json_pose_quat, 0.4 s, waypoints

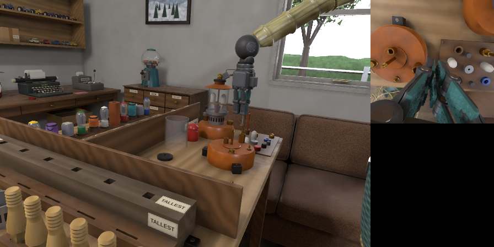R 631 -130 169, 0 -1 -100, 4 -100 1, 5. Camera 171 701 358, 64 -72 -27, -74 -68 5
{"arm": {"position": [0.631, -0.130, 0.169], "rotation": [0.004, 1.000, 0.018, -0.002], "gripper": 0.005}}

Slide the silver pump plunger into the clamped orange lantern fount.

{"arm": {"position": [0.610, -0.101, 0.158], "rotation": [0.002, 1.000, 0.018, -0.003], "gripper": 0.000}}
